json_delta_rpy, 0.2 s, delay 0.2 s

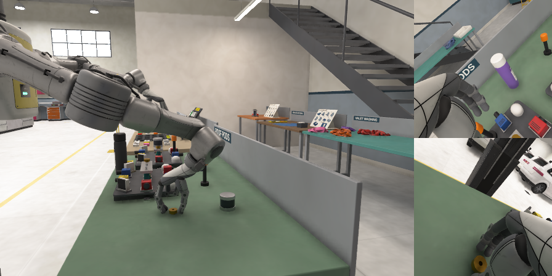R 551 -250 17, -2 1 -100, -86 50 2, 36, tips 14 25 134, 26 77 135, 7 77 136, -11 44 71. L 586 391 259, 0 0 -100, -94 35 0, 45, tips 14 -20 134, 26 -81 136, 7 -82 136, -11 -43 71. Base. Camera 422 -1015 349, 30 94 -15, 95 -30 -1

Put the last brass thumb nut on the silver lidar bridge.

{"right": {"grip": 0.24, "thumb": {"thumb_x": 1.4, "thumb_y": 7.9, "thumb_z": -0.2}, "index": {"index_x": 0.2, "index_y": -6.6, "index_z": -0.7}, "middle": {"middle_x": 0.0, "middle_y": -6.1, "middle_z": 0.0}}}
